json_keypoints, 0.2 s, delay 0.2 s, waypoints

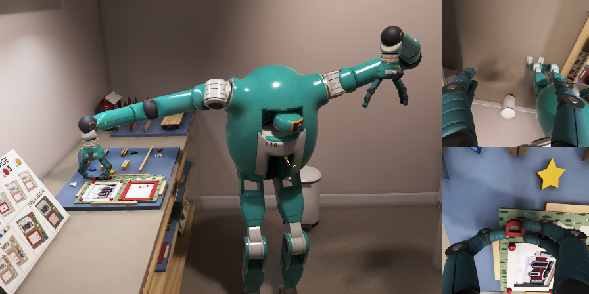R 46 -753 29, 0 1 -100, 4 100 1, 25, tips 0 -22 130, 12 19 131, -12 19 131. L 268 348 335, 0 0 -100, 0 -100 0, 126, tips 0 75 145, 12 -74 147, -12 -74 147. Base. Camera 1666 -434 745, -93 11 -35, 13 99 -3
{"right": {"points": [45.4, -755.0, 149.3, 44.6, -775.5, 29.0, 46.6, -731.0, 29.7], "thumb": [0.0, -22.3, 130.1], "index": [11.5, 19.4, 131.1], "middle": [-11.5, 19.3, 131.0]}, "left": {"points": [268.4, 347.9, 455.0, 268.4, 274.8, 335.0, 268.4, 420.9, 335.1], "thumb": [0.0, 75.1, 145.5], "index": [11.5, -74.1, 146.5], "middle": [-11.5, -74.1, 146.5]}, "base": [0.0, 0.0, 0.000]}

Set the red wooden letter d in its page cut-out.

{"right": {"points": [44.0, -756.0, 150.1, 43.8, -779.1, 29.6, 46.5, -727.7, 30.7], "thumb": [0.0, -26.4, 130.0], "index": [11.5, 23.4, 131.1], "middle": [-11.5, 23.5, 130.8]}, "left": {"points": [268.3, 347.9, 455.0, 268.3, 274.9, 335.0, 268.3, 421.0, 335.1]}, "base": [-0.5, 0.0, 0.000]}
